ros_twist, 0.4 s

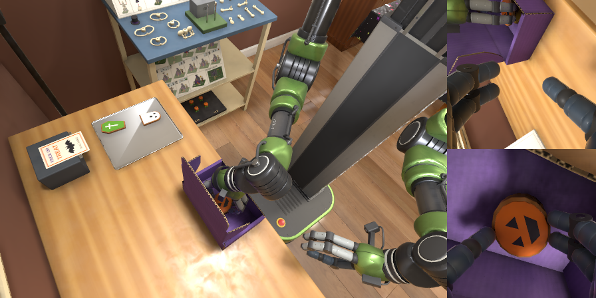R 499 2 826, 5 3 -100, -48 88 0, 49, tips 0 -34 145, 12 32 146, -12 33 146. L 416 222 926, 48 -68 -56, -24 51 -83, 40, tips 0 29 146, 12 -28 147, -12 -28 147. Base. Camera 680 145 1486, -36 -37 -86, -82 56 11

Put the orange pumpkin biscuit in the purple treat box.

right_twist: {linear: {x: 0.000, y: 0.000, z: -0.018}, angular: {x: -0.02, y: 0.03, z: 0.00}}
right_gripper: {position: 0.034}
right_thumb: {thumb_x: 0.000, thumb_y: 0.000, thumb_z: 0.000}
right_index: {index_x: 0.000, index_y: 0.000, index_z: 0.000}
right_middle: {middle_x: 0.000, middle_y: 0.000, middle_z: 0.000}
left_twist: {linear: {x: -0.001, y: 0.000, z: 0.001}, angular: {x: 0.00, y: 0.00, z: 0.00}}
left_gripper: {position: 0.040}
left_thumb: {thumb_x: 0.000, thumb_y: 0.000, thumb_z: 0.000}
left_index: {index_x: 0.000, index_y: 0.000, index_z: 0.000}
left_middle: {middle_x: 0.000, middle_y: 0.000, middle_z: 0.000}
cmd_vel: {linear: {x: 0.000, y: 0.000}, angular: {z: 0.000}}
